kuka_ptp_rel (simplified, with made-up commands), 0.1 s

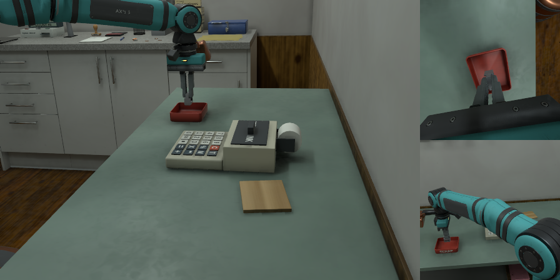R joints -37 14 87 0 80 -51, 650 440 78, 0 0 -100, -100 4 0, 9. Camera 902 -825 412, -14 92 -36, 99 13 -3

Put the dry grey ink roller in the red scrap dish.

PTP_REL {A1 0.00, A2 0.13, A3 0.85, A4 0.00, A5 -0.97, A6 0.00}
GRIP(0.0)
